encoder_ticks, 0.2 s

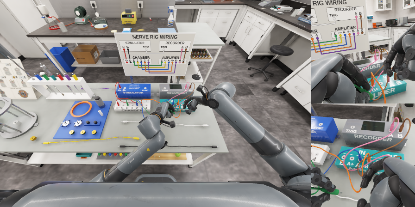R joints 7 51 -18 127 59 -78 65, 471 -169 154, -32 56 -77, 89 -10 -45, 9, tips 18 28 108, 26 64 109, 6 43 75, -13 40 67. L joints -1 12 -52 117 -22 -50 69, 463 -93 152, 24 -57 -79, -96 -1 -28, 0, tips 15 -39 122, 24 -57 125, 6 -55 123, -13 -42 57. Torso joints 715. Base. Head 0 52. Camera 124 0 663, 62 0 -79, 0 -100 0
2125,2629,1843,3488,2718,1163,2793,9,18,28,108,26,64,109,6,43,75,-13,40,67,2035,2187,1455,3377,1799,1482,2838,0,15,-39,122,24,-57,125,6,-55,123,-13,-42,57,715,0,0,2048,2048,2639

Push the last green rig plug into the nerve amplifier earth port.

2116,2659,1819,3516,2617,1159,2818,10,18,28,108,26,65,109,6,43,75,-13,41,66,2137,2204,1467,3351,1886,1402,2775,0,20,-62,111,23,-41,118,6,-44,118,-13,-41,58,716,0,0,2048,2048,2639
